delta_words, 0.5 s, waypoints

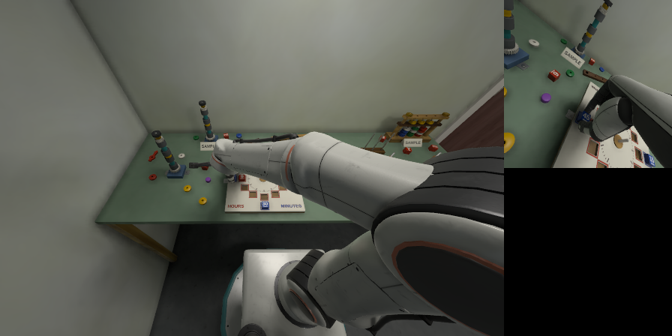R -85 587 449, 0 100 -1, 0 1 100, 8, tips 22 46 177, 22 88 178, 10 64 90, -15 61 80, -31 59 72. Base. Head 0 50. Camera 1410, 0 77 64, 100 0 0

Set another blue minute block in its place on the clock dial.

R left 1 down 4 close 8t501515496i502485496m500500500r500500500l501499501 B500500500 E501500
